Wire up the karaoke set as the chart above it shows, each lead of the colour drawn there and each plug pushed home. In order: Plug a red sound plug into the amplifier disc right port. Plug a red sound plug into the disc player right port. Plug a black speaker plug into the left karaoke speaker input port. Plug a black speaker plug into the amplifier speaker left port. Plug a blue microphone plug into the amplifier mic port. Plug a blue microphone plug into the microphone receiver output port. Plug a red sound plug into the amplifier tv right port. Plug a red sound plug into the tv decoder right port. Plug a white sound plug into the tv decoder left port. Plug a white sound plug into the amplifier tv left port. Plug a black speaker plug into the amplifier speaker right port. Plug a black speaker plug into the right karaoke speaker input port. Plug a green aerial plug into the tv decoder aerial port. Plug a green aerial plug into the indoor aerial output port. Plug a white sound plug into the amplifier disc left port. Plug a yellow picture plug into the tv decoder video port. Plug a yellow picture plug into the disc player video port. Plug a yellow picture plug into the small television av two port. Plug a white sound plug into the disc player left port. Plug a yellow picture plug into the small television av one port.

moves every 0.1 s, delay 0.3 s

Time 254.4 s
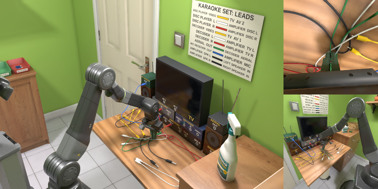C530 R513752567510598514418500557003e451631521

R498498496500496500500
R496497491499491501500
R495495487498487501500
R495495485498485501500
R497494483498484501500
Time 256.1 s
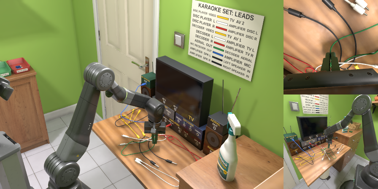C530 R513746549500600507400500505003e452627512

hold
hold
hold
hold
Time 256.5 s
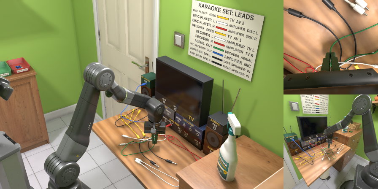C530 R513746549500600507400500505003e451627511

hold
hold
hold
hold
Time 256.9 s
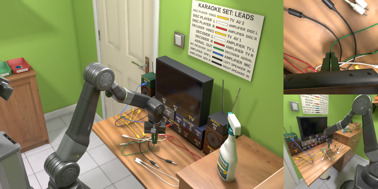C530 R513746549500600507400500505003e451627511

hold
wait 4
R500497497501505500500
R502495495502512499500
R505492491504520499500
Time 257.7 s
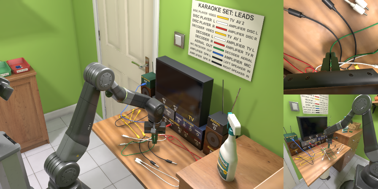C530 R513746549500600507400500505003e451627511

R507491489504526499500
R508492490504529499500
R507495492503530498500
R507498494502531498500
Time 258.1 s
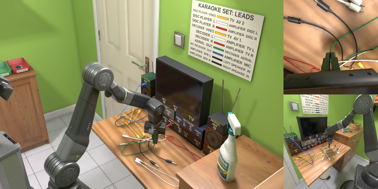C530 R514745547502599510403500523003e451625509

R507500495501531498500
R507502496501531499500
R506502496501532499500
R506501495501532498500
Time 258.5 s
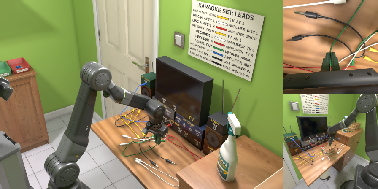C530 R518743544510599512424500564003e449624506

R507500495500532498500
R507501495500532498500
R506502495500531498500
R505505495500529498500
